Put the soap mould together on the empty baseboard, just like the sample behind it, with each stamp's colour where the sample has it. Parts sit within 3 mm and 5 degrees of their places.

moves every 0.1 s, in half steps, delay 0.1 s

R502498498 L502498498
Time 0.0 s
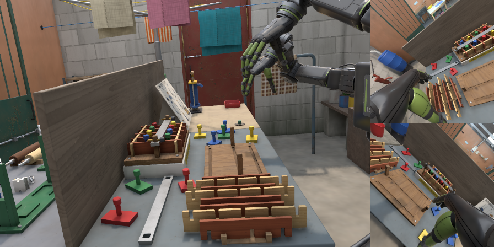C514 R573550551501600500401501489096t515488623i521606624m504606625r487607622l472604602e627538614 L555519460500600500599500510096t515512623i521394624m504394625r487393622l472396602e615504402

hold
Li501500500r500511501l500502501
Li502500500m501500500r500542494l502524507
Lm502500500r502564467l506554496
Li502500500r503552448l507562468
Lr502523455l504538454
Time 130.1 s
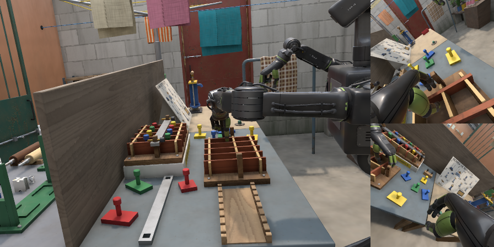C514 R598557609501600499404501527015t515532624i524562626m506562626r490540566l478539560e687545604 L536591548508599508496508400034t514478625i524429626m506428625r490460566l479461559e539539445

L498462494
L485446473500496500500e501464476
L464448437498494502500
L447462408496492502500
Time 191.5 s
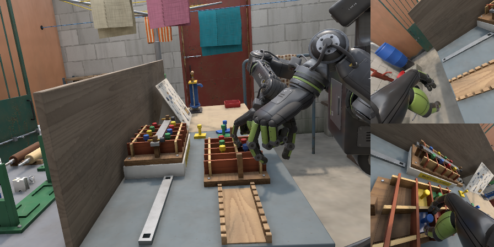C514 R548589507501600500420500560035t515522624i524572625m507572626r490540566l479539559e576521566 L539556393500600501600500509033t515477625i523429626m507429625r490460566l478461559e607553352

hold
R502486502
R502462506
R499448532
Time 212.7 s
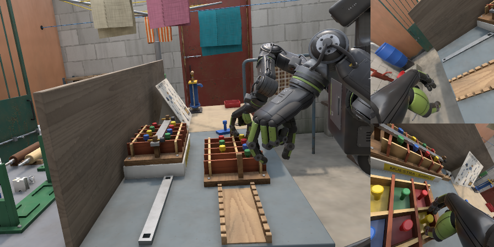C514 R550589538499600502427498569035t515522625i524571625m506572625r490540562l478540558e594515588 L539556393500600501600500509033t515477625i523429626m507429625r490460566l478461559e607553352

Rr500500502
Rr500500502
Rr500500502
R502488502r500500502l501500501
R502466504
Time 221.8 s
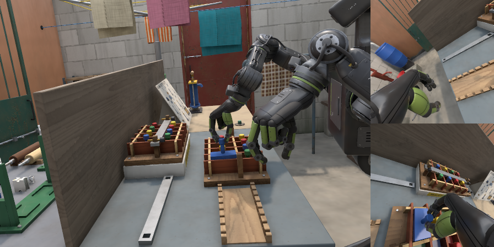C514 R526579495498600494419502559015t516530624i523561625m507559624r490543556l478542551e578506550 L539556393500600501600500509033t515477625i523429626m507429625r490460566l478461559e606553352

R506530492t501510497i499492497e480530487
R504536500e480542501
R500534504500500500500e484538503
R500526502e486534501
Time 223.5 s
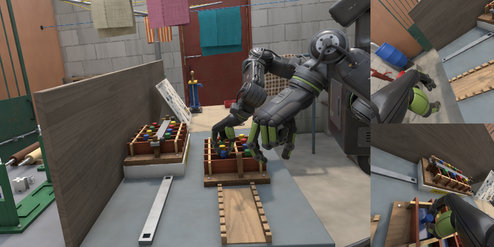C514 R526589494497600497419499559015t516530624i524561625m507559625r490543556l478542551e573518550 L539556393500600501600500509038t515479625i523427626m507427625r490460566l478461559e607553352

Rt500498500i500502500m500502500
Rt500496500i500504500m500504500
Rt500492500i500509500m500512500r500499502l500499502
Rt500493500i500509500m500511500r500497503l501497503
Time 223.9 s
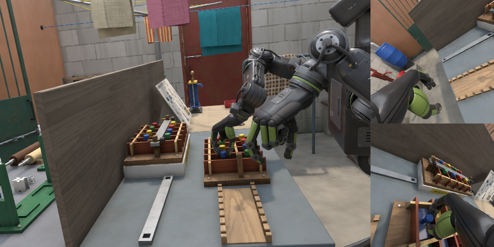C514 R526589494497600497419499559024t515526624i524565625m507564625r490543556l478541551e573518550 L539556393500600501600500509043t515482625i523424626m507424625r490460566l478461559e606553352

Rt500497500i500506500r500498506l500498505
Rr500499504l500499503
Rm500500501l500500502
Rr500500502l501500502
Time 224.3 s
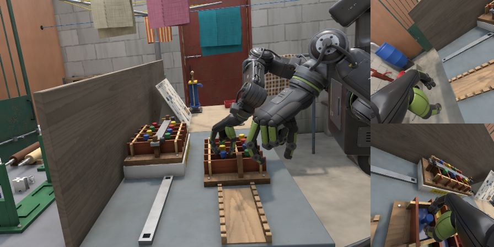C514 R526589494497600497419499559034t515522624i524571625m507572625r490541561l478539556e573518550 L539556393500600501600500509043t515482625i523424626m507424625r490460566l478461559e606553352

L494502510500502500500
Rr500500502 L477510523
R502486502r500500502l500500502 L457522538500504500500
R502464502r500500502 L436532556500506500500
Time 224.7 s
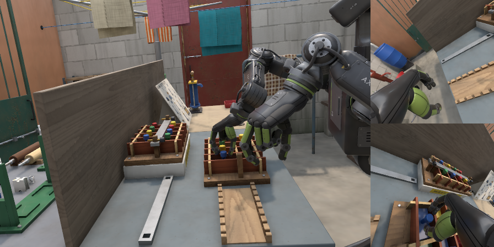C514 R526588494497600497419499559034t515522624i524571625m507571626r490541563l479539558e573518551 L534558398500600501600500507043t515482625i523424626m507424625r490460566l478461559e603550353

R500436502r500500502l500500502 L424538567498506500500
R502410502r500500502 L417540573498508502500
R508392510e526448509 L415542573500508502500
R517386523e533444519 L415542573500508502500
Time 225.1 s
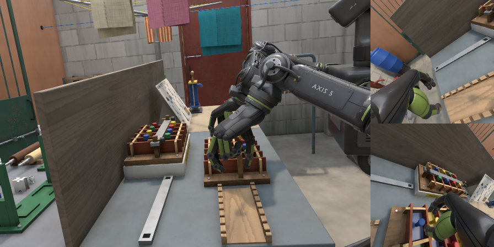C514 R526570494497600497419499559034t515522624i524571625m507571626r490541566l479539560e577509552 L516567413501600500600499502043t515482625i523424626m507424625r490460566l478461559e588541357

R532398545e541450541 L415542575500508502500
R548422570e548462566 L415542575500506502500
R559448590e553476584 L413542575502506504500e420476555
R564476598500500498500e555492594 L415540575500508504500
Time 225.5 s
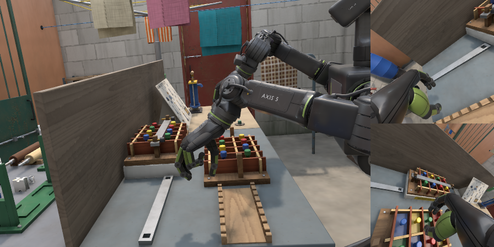C514 R535553508496600497419499559034t515522624i524571625m507571626r490541566l479539560e588501567 L497577429501600500600499496043t515482625i523424626m507424625r490460566l478461559e569535368

R566492602e561502596 L415540573500508502500
R566498602e569510595 L415544573500508502500
R568500603502498498500 L422546567500506502500
R568500603 L432550560502506502500
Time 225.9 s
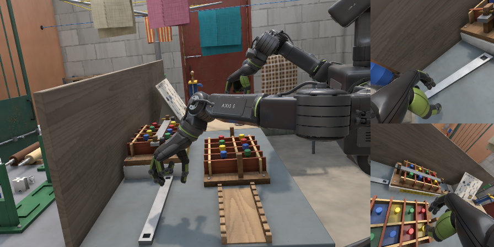C514 R549552530497600498419499558034t515522624i524571625m507571626r490541566l479539560e603503588 L479587444501600500600499490043t515482625i523424626m507424625r490460566l478461559e554534384

R568500603 L448552544
R568502603500500496500 L471546525500502504500
R568500603e608548570 L490530510
R568498603502500498500e616554560 L498512502
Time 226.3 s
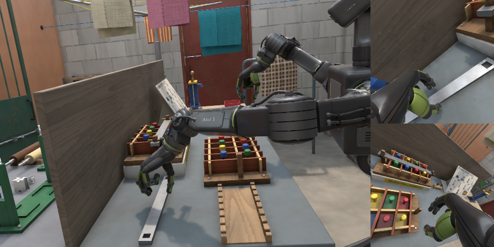C514 R564552553498600497418500558034t515522624i524571625m507571626r490541566l479539560e625513606 L471598451500600500599500488043t515482625i523424626m507424625r490460566l478461559e548539392

R568498601
R566500600502500498500
R566500602 L500498500
R566500602
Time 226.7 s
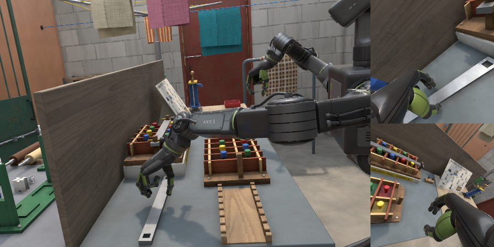C514 R578552575499600498418500557034t515522624i524571625m507571626r490541566l479539560e650529614 L471598451500600500599500488043t515482625i523424626m507424625r490460566l478461559e548539392

R566500600502500498500
R566500600
R563504594502500498500
R559508588e559564478
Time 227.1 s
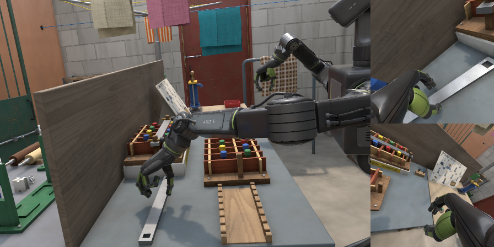C514 R594553600500600499418501557034t515522624i524571625m507571626r490541566l479539560e670547612 L471598451500600500599500488043t515482625i523424626m507424625r490460566l478461559e548539392

R548516570e543556480
R530522545502500498500
R515520523
R506508508
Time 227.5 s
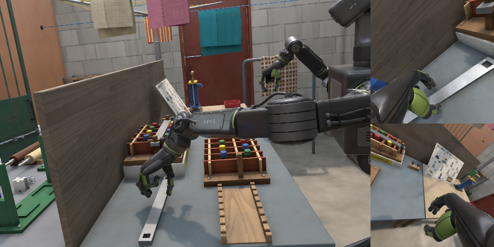C514 R600557609501600499418501557034t515522624i524571625m507571626r490541566l479539560e677556609 L471598451500600500599500488043t515482625i523424626m507424625r490460566l478461559e548539392

hold
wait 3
R500498496 L502498498
hold
R500498496
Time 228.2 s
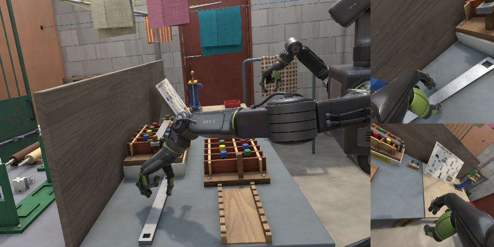C514 R600557609501600499418501557034t515522624i524571625m507571626r490541566l479539560e678556608 L471598451500600500599500488043t515482625i523424626m507424625r490460566l478461559e548539392

hold
hold
hold
L498514496502500500500
L498530496
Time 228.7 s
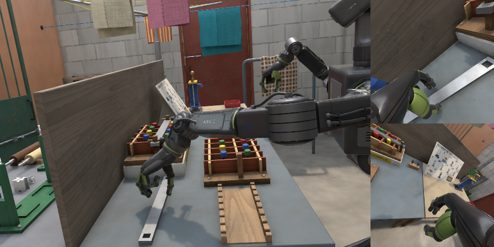C514 R600557609501600499418501557034t515522624i524571625m507571626r490541566l479539560e678556608 L471598451499600500599501488043t515482625i523424626m507424625r490460566l478461559e548539392

L498534496
L498526498
L500514498
hold
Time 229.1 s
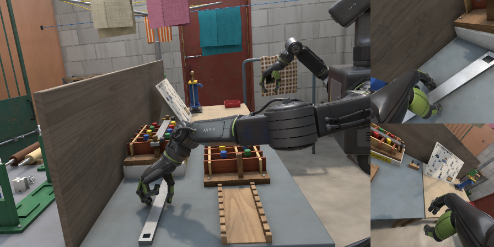C514 R600557609501600499418501557034t515522624i524571625m507571626r490541566l479539560e678556608 L471605450500600501599500488043t515482625i523424626m507424625r490460566l478461559e547542392

hold
hold
Lt500493500i500506500m500505500
hold
Lt500493500i500506500m500505500
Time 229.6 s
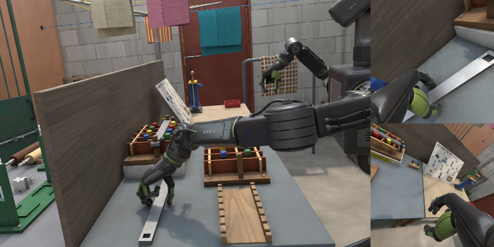C514 R600557609501600499418501557034t515522624i524571625m507571626r490541566l479539560e678556608 L471605450500600501599501488035t515478625i523428626m507428625r490460566l478461559e548542392

Lt500494500i500507500m500505500
Lt500498500i500506500m500505500
Lt500500499i500502499m500505500
Lt500493498i500505498m499502499
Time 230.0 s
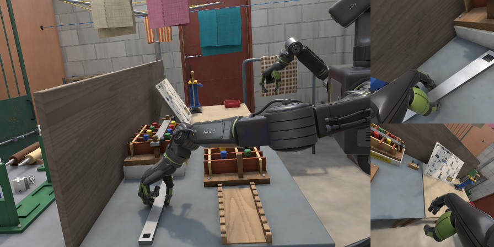C514 R600557609501600499418501557034t515522624i524571625m507571626r490541566l479539560e678556608 L471605450499600501599501488029t515476625i524432626m507432626r490460566l478461559e548542392

Lt501484496i499508498m499504498r500500498l501500498
Lt502476493i499511497m499507496r500500497
Lt502475493i499512497m500509497l501499497
Lt502477493r500500497
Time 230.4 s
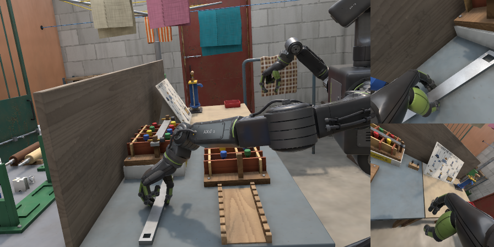C514 R600557609501600499418501557034t515522624i524571625m507571626r490541566l479539560e678556608 L471605450500600501599501488027t515474624i524433626m506432625r490460563l479460557e548542392

Li498512497r500500497l501500498
L500498500l500500498
Lr500500497l500500498
L500486500
L500464498r500499497l500499498e502482498
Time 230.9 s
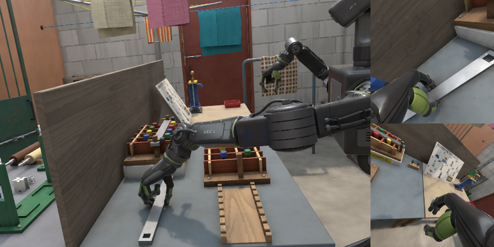C514 R600557609501600499418501557034t515522624i524571625m507571626r490541566l479539560e678556608 L471605450500600501599501488027t515474624i523433626m507432625r490460560l479460554e548542392

L500432498e504468496
L502402500e506460496
L502384500m499509496r500499498l500499498e506458498
L502378500e506456502
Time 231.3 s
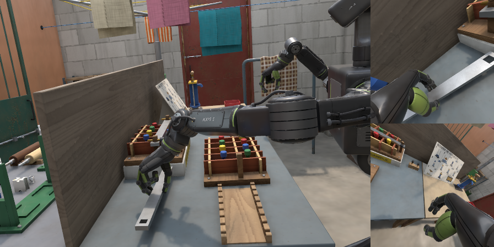C514 R599557609501600500418501557034t515522624i524571625m507571626r490541566l479539560e678556608 L471589450499600501599501488027t515474624i524432626m507432625r490459558l479459552e549534391

L510380508e506454506
L527390527r499498499e503450514
L550418550
L574458569500498500500
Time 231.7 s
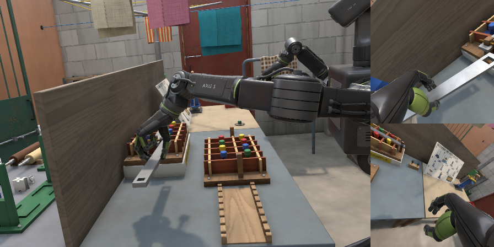C514 R599557608501600500418501557034t515522624i524571625m507571626r490541566l479539560e678556608 L475566454499600501599501488026t515474624i523432626m506432625r490458556l478458551e550525393

L585486579
L587496581
L587496583e491474538
L587496583500498498500e490468546
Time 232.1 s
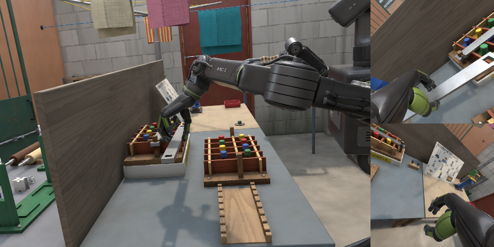C514 R600557609501600499418501557034t515522624i524571625m507571626r490541566l479539560e678556608 L493563472499600501599501489026t515474624i523432626m506432625r490457556l478458551e548520399

L587496583
L587498583
L587498583
L587496581e493470578
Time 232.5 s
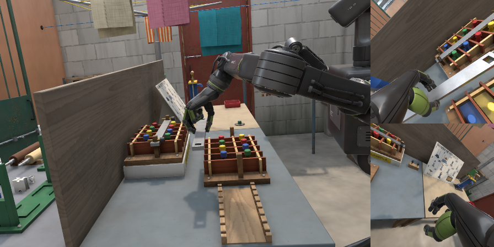C514 R600557609501600499418501557034t515522624i524571625m507571626r490541566l479539560e678556608 L512563490500600501600500490026t515474624i523432626m506432625r490457556l478458551e545515412

L587496581500500500500
L587496581500498500500
L579510575
L566532562
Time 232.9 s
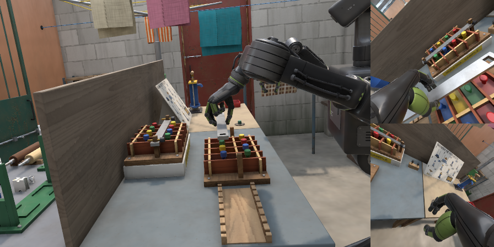C514 R600557609501600499418501557034t515522624i524571625m507571626r490541566l479539560e678556608 L531563508499600500600501491026t515474624i523432626m506432625r490457556l478458551e545511431

L547546542e500510560
L523544519e497514534
L508532504e495512514
L502512498
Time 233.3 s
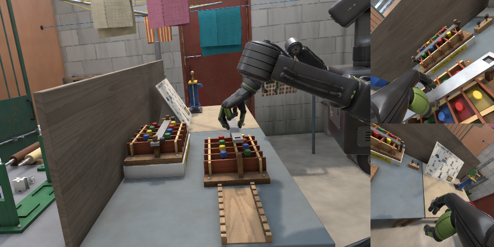C514 R600557609501600499418501557034t515522624i524571625m507571626r490541566l479539560e677556609 L539573516500600500600500491026t515474624i523432626m506432625r490457556l478458551e544513440

hold
hold
L500496498
L500506498504500500500
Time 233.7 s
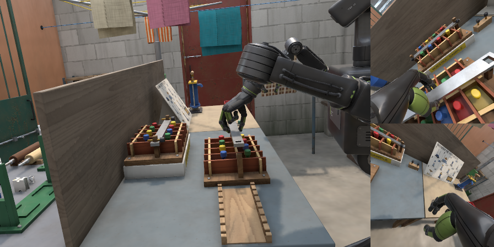C514 R600557609501600499418501557034t515522624i524571625m507571626r490541566l479539560e677556609 L539574516500600500600500491026t515474624i523432626m506432625r490457556l478458551e544513440

L500524496506498500500
L502528494506498500500
L502516496
L500504498
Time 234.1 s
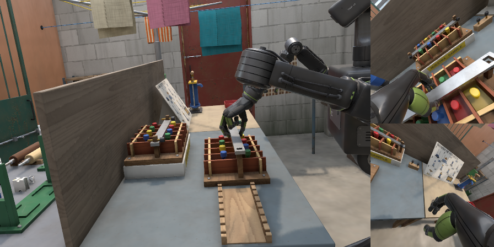C514 R600557609501600499418501557034t515522624i524571625m507571626r490541566l479539560e677556609 L540579516500600504600501492026t515474624i523432626m506432625r490457556l478458551e543517439

L498502500
L500502500
L504500496
L504500496i499513496m500509497
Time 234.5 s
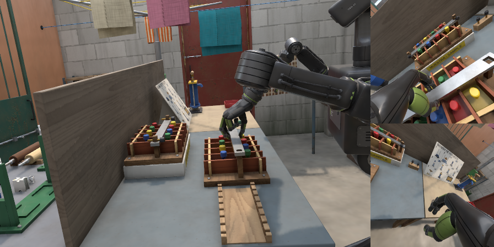C514 R600557609501600499418501557034t515522624i524571625m507571626r490541566l479539560e677556609 L540581516500600504600500492026t515474624i523432626m506432625r490457556l478458551e543517440

L498500498
L498500498
L500500498
L502500498
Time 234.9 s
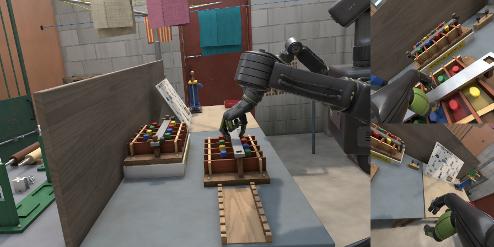C514 R600557609501600499418501557034t515522624i524571625m507571626r490541566l479539560e677556609 L539581516500600504600501492026t515474624i524433626m506432625r490457556l478458551e543518440

hold
hold
hold
L500500498
L500504498
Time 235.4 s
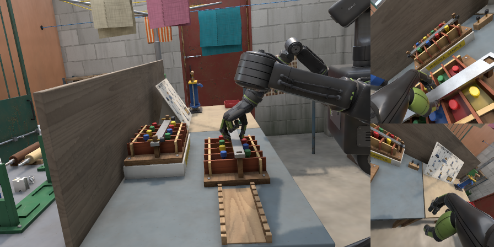C514 R600557609501600499418501557034t515522624i524571625m507571626r490541566l479539560e677556609 L540582516500600504600501492026t515474624i524433626m506432625r490457556l478458551e543518440

L500506496
L502506496
L502506498
L500508498
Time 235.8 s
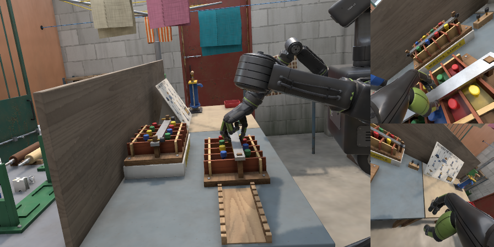C514 R600557609501600499418501557034t515522624i524571625m507571626r490541566l479539560e677556609 L540584516500600504600500492026t515474624i524433626m506432625r490457556l478458551e542519440

L500512498t503478494i498513496
L500514498
L500512498
L500508498
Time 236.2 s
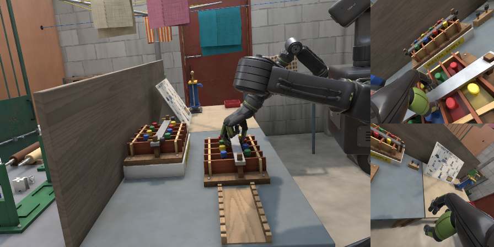C514 R600557609501600499418501557034t515522624i524571625m507571626r490541566l479539560e677556609 L539588516500600504600500492027t515474624i524433626m506432625r490457556l478458551e542521441

hold
hold
R476502501496502504500m500499500 L500500498t503483496i499510498m500507498
R450506508492506508500t500505499i500498500m500497499r500500499l500500499 Lt501494499i499503499m500502499
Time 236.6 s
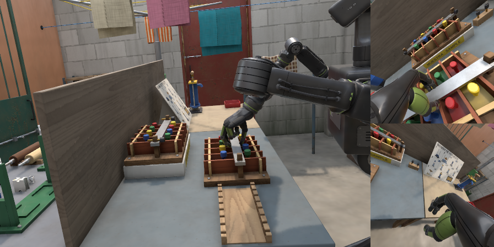C514 R598558609499600498418500558034t515522624i524571625m507571626r490541566l479539560e677555609 L539588516500600504600501492027t515474625i524433626m506432625r490457556l478458551e541522441

R421514513490510512500t499500500i500500501m500499500r500499500l501500500 Lt500501500i500499500m500499500
R399518516487514516500t500506499i500497499m500497499r500500499l500500499 Lt500503500i500497500m500497500
R385520518485516517500t500498501i500499500m499500500r500500501l500500501 Lt500505500i500495500m500495500
R379520520483516519500t500500501 L500496498t500509500i500491500m500491500r500502504l500501504
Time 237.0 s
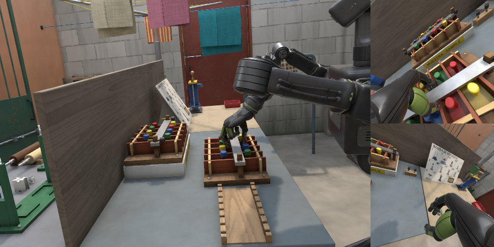C514 R577562612489599489424499565028t515526624i524569625m506568625r490540566l479539559e669547612 L539588516500600504600501492033t515477625i524429626m506429625r490457556l478458551e541522441

R379522520483516519500m500501501 L500476498t500507500i500494500m500494500r500501504l500501503e506482500
R379522520483518521500 L500450496m500497500r500502507l501502506e510468492
R381522520485518521500 L497424484t500500499r500500504l500501503e513460476
R381522520485518521500l501500499e424464503 L491410468t500499500m500501500r500500504l500500503e512460456
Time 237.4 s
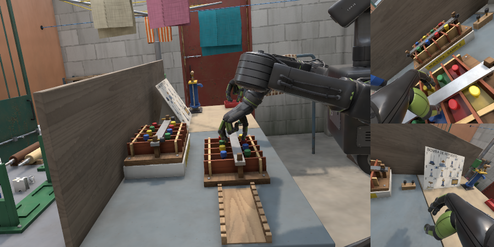C514 R550567617474594478433498574030t515525625i524569626m506569626r490540566l478539560e654539615 L539579515500600504600501492045t515484624i524423626m506423625r490459562l478461556e543516438

R379520518485518521500 L482418439r500500502l500500502e511466426
R379518518485518521500 L471440411r500500502e511480404
R379522518485516521500 L466468393498500498500e512500388
R379522518485516521500 L464488387r500500501l501500501e516514385
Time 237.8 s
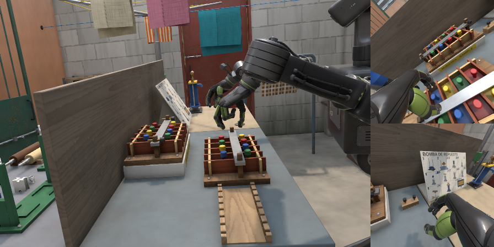C514 R522573621458586472443499582030t515525625i524569626m506569626r490540566l479539559e635533614 L533566498500600504600500492044t515483625i524423626m506424625r490459565l478461558e546512418

R381524520485518521500 L464500387498500500500r500501501e524522385
R383524520487518522500 L464500387498502500500e534526387
R393532516487516522500 L464498387r500501501
R405538513489514520500 L464498385498500500500
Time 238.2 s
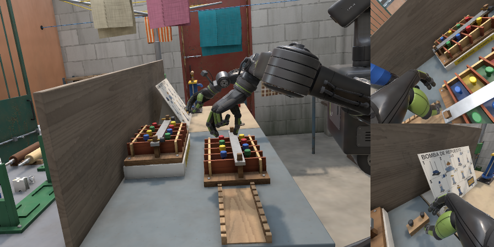C514 R497579625442575468453501588030t515525625i524569626m506569626r490540566l479539559e613536608 L525566473500600503600500491044t515483625i524423626m506424625r490460566l479461559e553518392

R438542510494512512500 L464500385496500500500
R468538505498508508500 L464500387
R490520504500504504500 L468504395
R498506502 L471512407e554534442
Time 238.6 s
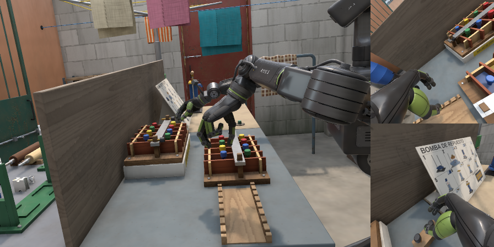C514 R487587626437571469458501591030t515525625i524569626m506569626r490540566l479539559e603542603 L516566449500600502600500491044t515483625i524423626m506424625r490460566l479460559e565528373

L480520435498500500500
L487524462
L495516484
L500504496
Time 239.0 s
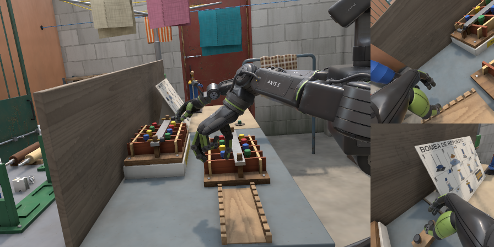C514 R487587626436571470458501591030t515525625i524569626m506569626r490540566l479539559e603542603 L513571439500600501600500491044t515483625i524423626m506424625r490460566l479460559e571532367

hold
hold
hold
R502496498
R502506498
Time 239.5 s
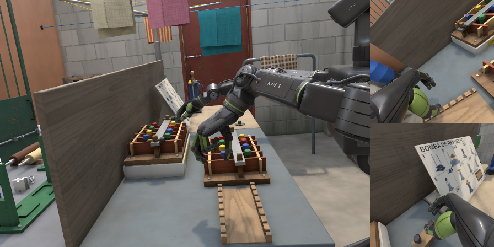C514 R487587626436571470458501591030t515525625i524569626m506569626r490540566l479539559e603542603 L513571439500600501600500491044t515483625i524423626m506424625r490460566l479460559e571532367

R502524498502500500500
R502536498
R502534498
R502522498
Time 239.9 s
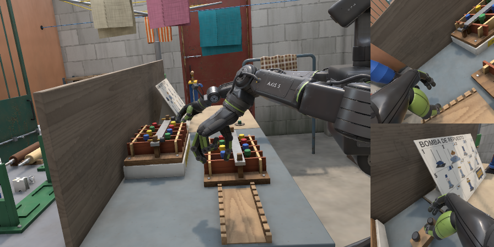C514 R487593626436571470458500591030t515525625i524569626m506569626r490540566l479539559e602545602 L513571439500600501600500491044t515483625i524423626m506424625r490460566l479460559e571532367

R502508498
hold
R502498500
hold
Rt500507500i500495500m500494500
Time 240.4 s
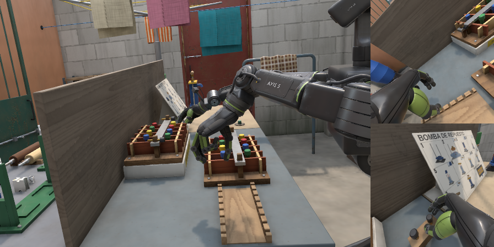C514 R487595626436571470458500591030t515525625i524569626m506569626r490540566l479539559e602546602 L513571439500600501600500491044t515483625i524423626m506424625r490460566l479460559e571532367

hold
Rt500507500i500494500m500494500
Rt500506500i500494500m500494500
Rt500506500i500494500m500494500
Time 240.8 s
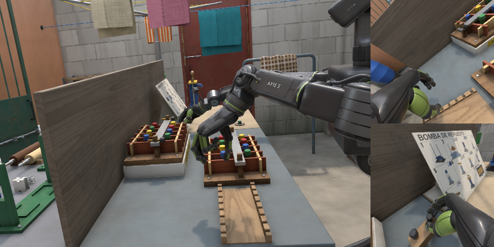C514 R487595626436571470458500591016t515532625i524563626m506562626r490540566l479539559e602546602 L513571439500600501600500491044t515483625i524423626m506424625r490460566l479460559e571532367

Rt500504499i500494499m500494499
Rt500505498i500498499m500498498r500500499
Rt501510497i499497499m500497498r500500498l500500499
Rt501515495i499496498m499495497r500500497l500500497
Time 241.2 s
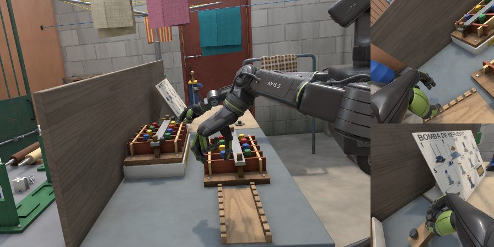C514 R487595626436571470458500591013t515533625i524561626m507560626r490540566l479539559e602546602 L513571439500600501600500491044t515483625i524423626m506424625r490460566l479460559e571532367

Rr500500497
Ri499494498m499493497r500500497l501500497
Rr500500497l501501498
R502484498r500500497l501501498e500488500
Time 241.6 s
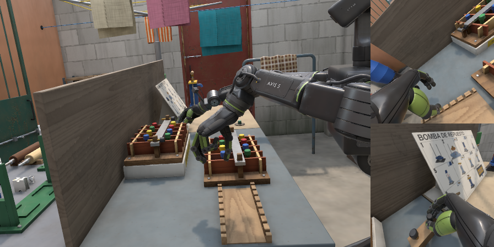C514 R487595626436571470458500591012t515534624i524561625m506560625r490540562l479539556e602546602 L513571439500600501600500491044t515483625i524423626m506424625r490460566l479460559e571532367

R502462498r500500497l500500498e502476500
R506436496502498500500
R512420490506492498500i499493498r500501497l500500498
R527422475516478497500
